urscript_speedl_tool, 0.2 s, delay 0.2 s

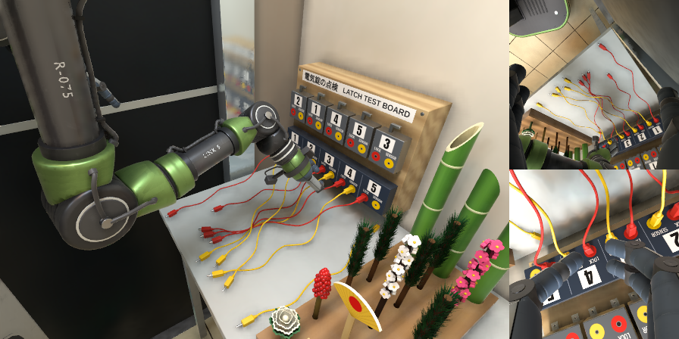R 157 434 603, 56 68 47, -38 -29 88, 22, tips 0 -20 146, 12 19 147, -12 19 147. L -344 257 573, 21 97 9, 21 -13 97, 126, tips 0 75 145, 12 -74 147, -12 -74 147. Base. Camera 1370, 0 56 83, 100 0 0

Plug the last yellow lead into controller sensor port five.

speedl(in_tool([0.001, -0.222, -0.028, -0.01, -0.03, -0.18]), a=5) # right
rq_move(210) # right
set_thumb([0.000, 0.000, 0.000]) # right
set_index([0.000, 0.000, 0.000]) # right
set_middle([0.000, 0.000, 0.000]) # right
speedl(in_tool([0.002, -0.001, -0.001, 0.00, 0.00, 0.00]), a=5) # left
rq_move(0) # left
set_thumb([0.000, 0.000, 0.000]) # left
set_index([0.000, 0.000, 0.000]) # left
set_middle([0.000, 0.000, 0.000]) # left
set_base([0.000, 0.000, 0.00])
